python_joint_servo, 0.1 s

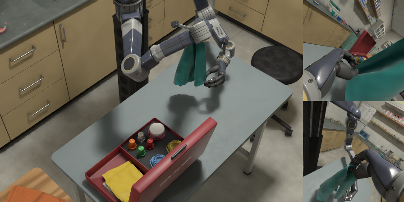R joints 38 77 -53 86 128 -106 -47, 370 -103 1212, -26 19 -95, -39 88 28, 0, tips 16 43 122, 24 57 125, 6 55 124, -10 43 56, -22 42 51. L joints 47 22 -79 82 103 -43 -2, 437 -83 975, -33 -93 -17, -94 34 0, 14, tips 15 -33 124, 24 -62 125, 7 -62 125, -10 -40 66, -21 -39 59. Torso joints 654. Base. Camera 1168 -1267 2353, -45 50 -74, 74 67 0
right.servo_j([0.655, 1.349, -0.917, 1.507, 2.242, -1.848, -0.816])
right.gripper.move(0.000)
right.move_thumb(0.016, 0.043, 0.122)
right.move_index(0.024, 0.057, 0.125)
right.move_middle(0.006, 0.055, 0.124)
right.move_ring(-0.010, 0.043, 0.056)
right.move_little(-0.022, 0.042, 0.051)
left.servo_j([0.829, 0.387, -1.380, 1.436, 1.806, -0.750, -0.039])
left.gripper.move(0.014)
left.move_thumb(0.015, -0.033, 0.124)
left.move_index(0.024, -0.062, 0.125)
left.move_middle(0.007, -0.062, 0.125)
left.move_ring(-0.010, -0.040, 0.066)
left.move_little(-0.021, -0.039, 0.059)
torso.move(0.654)
base.move(0.000, 0.000, 0.000)

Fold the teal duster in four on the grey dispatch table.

right.move_thumb(0.018, 0.057, 0.116)
right.move_index(0.022, 0.047, 0.121)
right.move_middle(0.006, 0.047, 0.120)
right.move_ring(-0.011, 0.042, 0.056)
right.move_little(-0.021, 0.041, 0.052)
left.servo_j([0.850, 0.377, -1.391, 1.444, 1.796, -0.760, -0.038])
left.gripper.move(0.008)
left.move_thumb(0.015, -0.035, 0.125)
left.move_index(0.024, -0.057, 0.125)
left.move_middle(0.007, -0.057, 0.125)
left.move_ring(-0.010, -0.041, 0.066)
left.move_little(-0.022, -0.039, 0.059)
